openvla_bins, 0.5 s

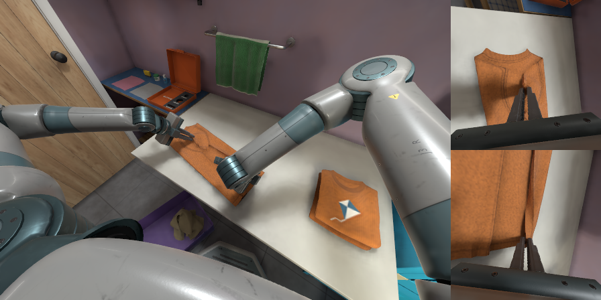R 126 98 618, 41 16 90, 53 -84 -9, 8. L -172 -64 746, 41 16 90, 53 -84 -9, 8. Base. Head 18 50. Camera 571, 0 -64 -77

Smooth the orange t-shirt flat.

123 131 122 116 120 135 43 124 130 123 117 120 135 43 128 128 128 128 128
